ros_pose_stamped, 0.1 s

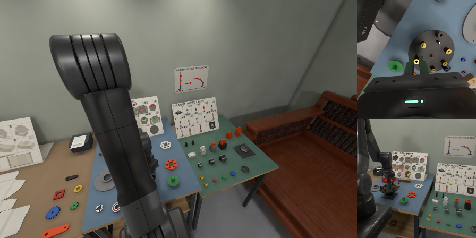R 340 -20 111, 1 0 -100, 71 70 1, 13. Base. Camera -87 -29 740, 77 -27 -58, -33 -94 0
pose: {position: {x: 0.3396, y: -0.0196, z: 0.1108}, orientation: {x: 0.385, y: 0.923, z: 0.003, w: 0.002}}
gripper: {position: 0.0126}
base: {forward: 0.0000, left: 0.0000, turn_left: 0.000}

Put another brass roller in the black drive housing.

pose: {position: {x: 0.3394, y: -0.0193, z: 0.1055}, orientation: {x: 0.383, y: 0.924, z: 0.002, w: 0.003}}
gripper: {position: 0.0000}
base: {forward: 0.0000, left: -0.0001, turn_left: 0.000}
